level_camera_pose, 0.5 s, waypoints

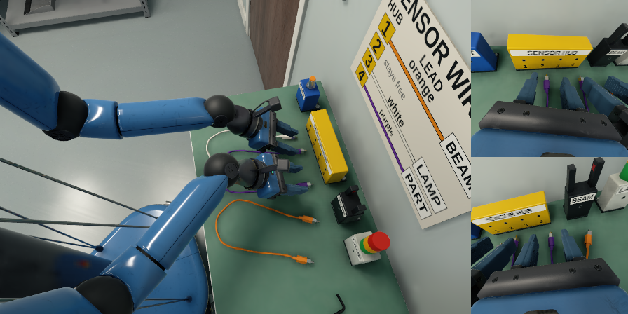R 143 714 269, 81 57 12, 15 0 -99, 46. L 134 714 373, 82 58 -6, -7 0 -100, 46. Base. Camera 777, -2 91 42, 100 2 0
R536679317581557512515500401046 L534679343582558494493500400046 B500500500

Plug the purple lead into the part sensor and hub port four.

R540687318581558512515499401034 L538687343582557497497500400031
